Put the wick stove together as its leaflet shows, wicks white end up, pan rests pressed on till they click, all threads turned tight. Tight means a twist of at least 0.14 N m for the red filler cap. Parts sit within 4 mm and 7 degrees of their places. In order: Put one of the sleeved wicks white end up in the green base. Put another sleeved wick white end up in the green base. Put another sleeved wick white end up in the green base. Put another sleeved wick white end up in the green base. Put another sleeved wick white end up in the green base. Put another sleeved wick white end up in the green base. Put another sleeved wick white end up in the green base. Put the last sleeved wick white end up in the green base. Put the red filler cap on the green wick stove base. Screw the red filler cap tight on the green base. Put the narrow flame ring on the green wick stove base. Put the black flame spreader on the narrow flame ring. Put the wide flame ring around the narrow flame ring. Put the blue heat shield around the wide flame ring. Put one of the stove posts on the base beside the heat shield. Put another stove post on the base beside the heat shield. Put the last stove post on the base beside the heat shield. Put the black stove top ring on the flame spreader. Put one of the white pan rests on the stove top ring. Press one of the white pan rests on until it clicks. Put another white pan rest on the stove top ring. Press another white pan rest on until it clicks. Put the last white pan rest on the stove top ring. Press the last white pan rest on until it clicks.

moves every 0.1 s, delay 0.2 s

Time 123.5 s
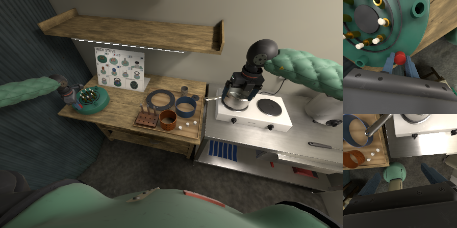C552 R576607355500600500600500492110e682566287 L339669392500600500525500403029e313563278

L502499499500549500511
L502499499500531500500
hold
hold
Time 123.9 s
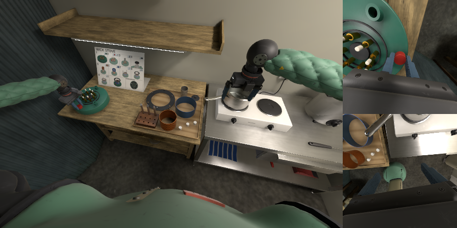C552 R576607355500600500600500492110e682566287 L339669392500600500455500411040e313563278

L501497499500496500500
L501497499500479500500e503502508
L500498498500460500500
L500498499500450500500
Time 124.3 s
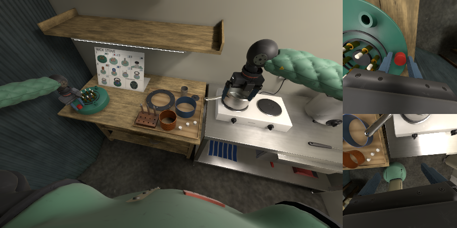C552 R576607355500600500600500492110e681566287 L339669392500600500457500410040e313563278

L501498499500447500500
L501498499500448500500e503503508
L501498498500448500500
L501497499500449500500
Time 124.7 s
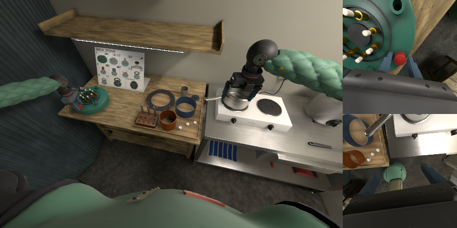C552 R576607355500600500600500492110e681566287 L339669392500600500529500404040e313563278

L501498499500449500500
L501498500500448500500
L501499499500448500500
L500498498500448500500e502501506
